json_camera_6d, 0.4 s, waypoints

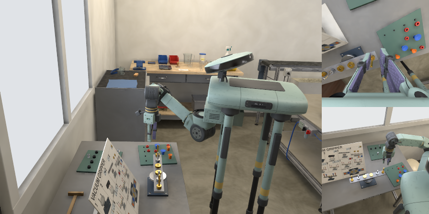R -53 159 1430, -4 93 35, 32 -33 89, 24. Base. Camera 860, 4 -93 -36
{"arm": {"position": [-0.053, 0.159, 1.430], "rotation": [-0.947, -0.145, 0.288, 0.321, -0.325, 0.890], "gripper": 0.024}, "base": [0.000, 0.000, 0.000]}

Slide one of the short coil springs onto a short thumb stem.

{"arm": {"position": [-0.162, 0.178, 1.522], "rotation": [-0.946, -0.148, 0.287, 0.321, -0.328, 0.888], "gripper": 0.024}, "base": [0.000, 0.000, 0.000]}
